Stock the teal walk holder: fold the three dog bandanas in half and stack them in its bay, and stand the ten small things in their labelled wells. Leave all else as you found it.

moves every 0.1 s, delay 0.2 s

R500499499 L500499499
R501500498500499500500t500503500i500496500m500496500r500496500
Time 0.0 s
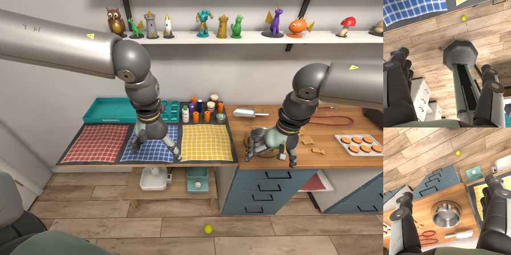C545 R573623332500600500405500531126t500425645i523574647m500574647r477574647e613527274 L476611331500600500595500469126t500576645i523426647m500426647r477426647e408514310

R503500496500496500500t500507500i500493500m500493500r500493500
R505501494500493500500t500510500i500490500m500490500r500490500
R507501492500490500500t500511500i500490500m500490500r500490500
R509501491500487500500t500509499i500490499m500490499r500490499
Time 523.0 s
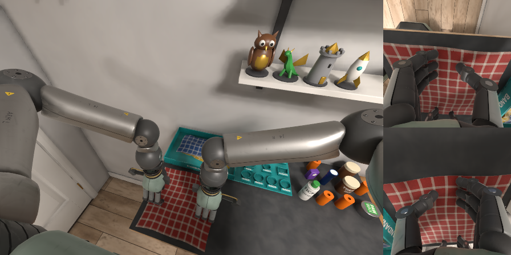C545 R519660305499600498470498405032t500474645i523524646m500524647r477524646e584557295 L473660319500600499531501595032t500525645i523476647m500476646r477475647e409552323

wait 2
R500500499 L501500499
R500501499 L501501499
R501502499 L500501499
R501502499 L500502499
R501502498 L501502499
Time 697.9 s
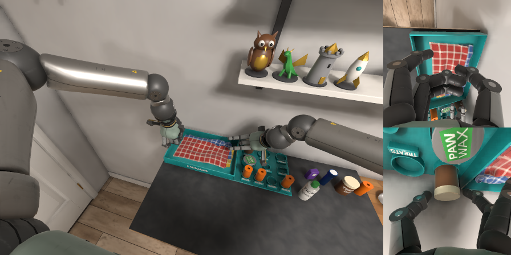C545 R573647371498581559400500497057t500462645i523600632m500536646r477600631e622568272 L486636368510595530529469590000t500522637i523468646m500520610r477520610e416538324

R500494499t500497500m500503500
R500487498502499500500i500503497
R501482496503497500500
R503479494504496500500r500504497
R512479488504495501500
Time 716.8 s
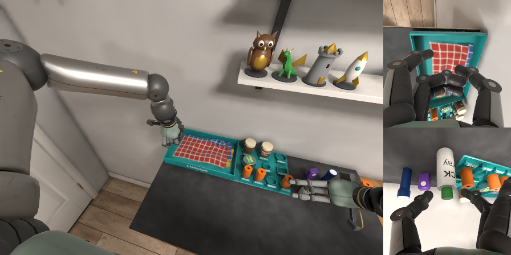C545 R615641317492577563401500488051t500464645i523599632m500533646r477602630e648562204 L486636369510595530529469590000t500522637i523468646m500520610r477520610e416538325

R499504500
R499502500i500502498
hold
hold
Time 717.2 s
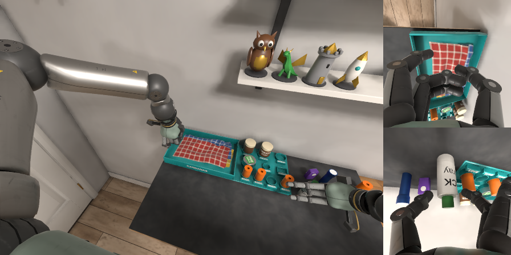C545 R615645317492577564401500488052t500464645i523597634m500534646r477602629e648563205 L486636369510595530529469590000t500522637i523468646m500520610r477520610e416538325

hold
Rt500503500i500506494m500497500
Rt500505500m500495500
hold
Rt500505500m500496500
Rt500505500m500496500
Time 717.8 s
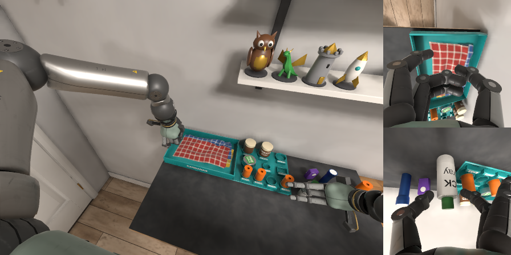C545 R615645317492577564401500488046t500467645i523597634m500531646r477602629e648563205 L486636369510595530529469590000t500522637i523468646m500520610r477520610e416538325

Rt500505500m500496500
Rt500505500m500496500
Rt500505500m500496500
Rt500505500m500496500
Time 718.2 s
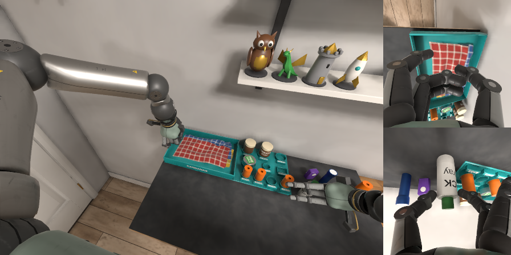C545 R615645317492577563401500488037t500472645i523598634m500527646r477602629e648563205 L486636369510595530529469590000t500522637i523468646m500520610r477520610e416538325

Rt500502499m500496499
Rt500506498i500502498m500490497r500498502
Rt500509497i500499501m500484495r500494505
Rt500510497i500496503m500484495
Rt500511497i500495504m500484495r500493505
Ri500495504r500494505
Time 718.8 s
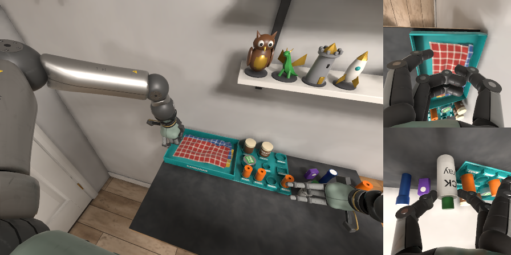C545 R615645317492577563401500488032t500474645i523596635m500524646r477601631e648563205 L486636369510595530529469590000t500522637i523468646m500520610r477520610e416538325

Ri500495503r500493505
Ri500497502r500493504
R499496499i500497502r500494504
R499491500i500496503r500494504
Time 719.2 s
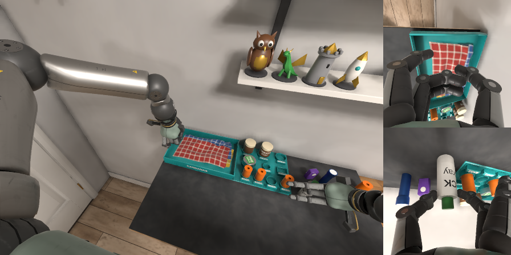C545 R615645317492577563401500488031t500475645i523591639m500524646r477593637e648563205 L486636369510595530529469590000t500522637i523468646m500520610r477520610e416538325

R500486502i500497502r500493504
R500482504501499500500i500499500r500496502e501493503
R500481509i500501499
R501482515i500503498r500498501
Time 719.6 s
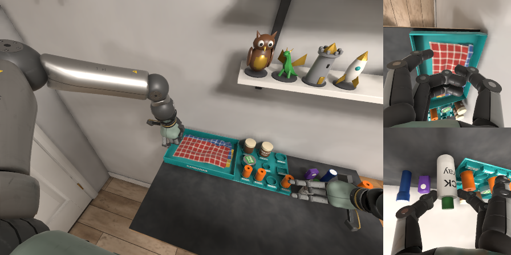C545 R615642317492577564401500488031t500475645i523587641m500524646r477585642e648563205 L486636369510595530529469590000t500522637i523468646m500520610r477520610e415538325

R500486521
R500487527
R498491529
R497494529
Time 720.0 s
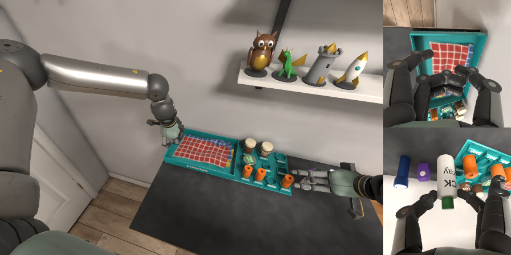C545 R616635324492576564401500487031t500475645i523585643m500524646r477582644e648560210 L486636369510595530529469590000t500522637i523468646m500520610r477520610e416538325

R496497528
R495499527
R493499526500499500500
R491499527
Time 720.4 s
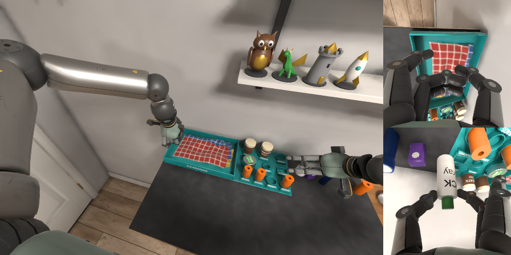C545 R615632337492576564401500487031t500475645i523586642m500524646r477581644e648561222 L486636368510595530529469590000t500522637i523468646m500520610r477520610e415538325

R491500527
R492501526
R493504523
R494508519e492503522
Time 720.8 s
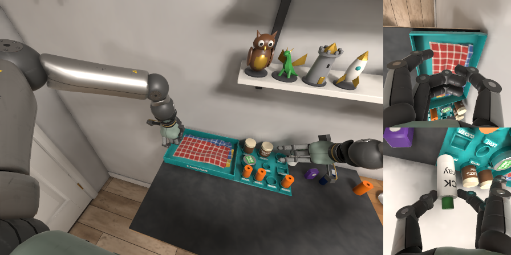C545 R612633349491577564401500486031t500475645i523586642m500524646r477581644e645562234 L486636368510595530529469590000t500522637i523468646m500520610r477520610e415538325

R496509514e493502518
R497507509
R498504505
hold
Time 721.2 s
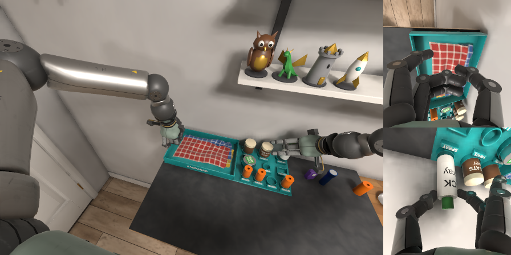C545 R609636358491577564401500486031t500475645i523586642m500524646r477581644e642563243 L486636368510595530529469590000t500522637i523468646m500520610r477520610e416538324

R499500499
hold
hold
hold
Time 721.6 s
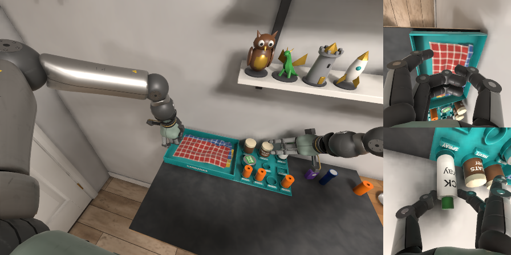C545 R609638360491577564401500486031t500475645i523586642m500524646r477581644e641563245 L486636368510595530529469590000t500522637i523468646m500520610r477520610e415538324

R499501499
R499503499
R500504499
R500503499
R500503499
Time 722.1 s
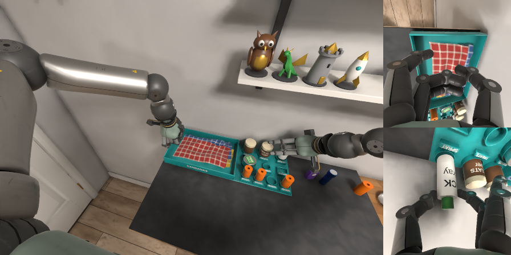C545 R609639360491577564401500486031t500475645i523586642m500524646r477581644e641564245 L486636368510595530529469590000t500522637i523468646m500520610r477520610e415538324

R500503499
R500504499
R499504499
R499504499
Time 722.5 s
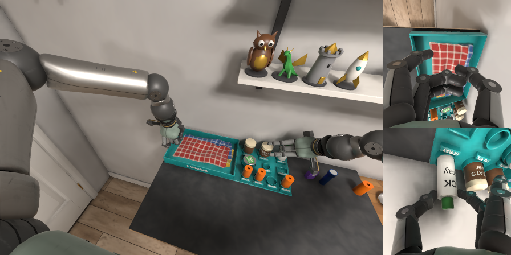C545 R609641360491577564401500486031t500475645i523586642m500524646r477581644e641565245 L486636368510595530529469590000t500522637i523468646m500520610r477520610e415538324

R500503499
R500502499
R499501499
hold
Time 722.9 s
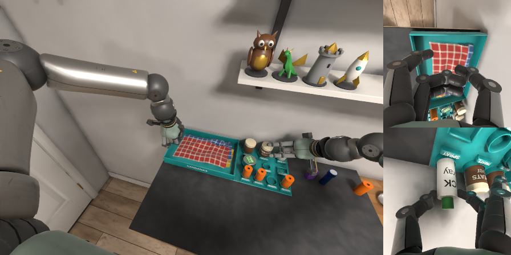C545 R609643360491577564401500486031t500475645i523586642m500524646r477581644e641566246 L486636368510595530529469590000t500522637i523468646m500520610r477520610e415538324

R499500499
hold
R500501498
R500502498
R500499499
hold
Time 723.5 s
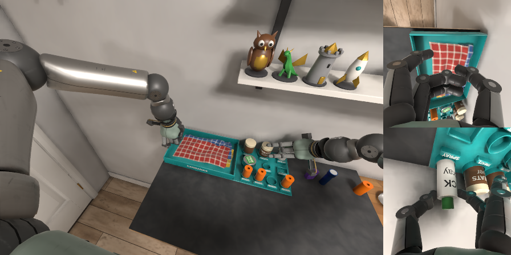C545 R609644360491576564401500486031t500475645i523586642m500524646r477581644e641566246 L486636368510595530529469590000t500522637i523468646m500520610r477520610e416538325

hold
hold
hold
hold
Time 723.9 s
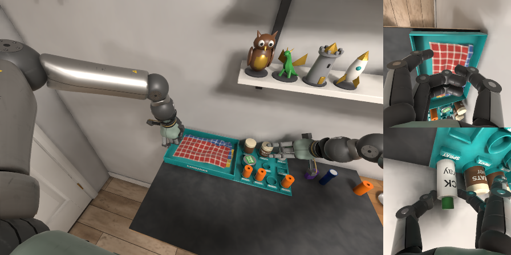C545 R609644360491577564401500486031t500475645i523586642m500524646r477581644e641566246 L486636368510595530529469590000t500522637i523468646m500520610r477520610e416538325

Rt500510497m500486496r500499500
Rt500504499i500501499m500494499
Rt500499500i500501500m500500501r500501500
Rm500501500r500501500
Rt500499500i500501499
Rt500499500m500500499
Rt500498500m500501500r500501499
R499499499t500493500i500504497m500506500r500505497
Rt500493500i500510493m500507500r500512493
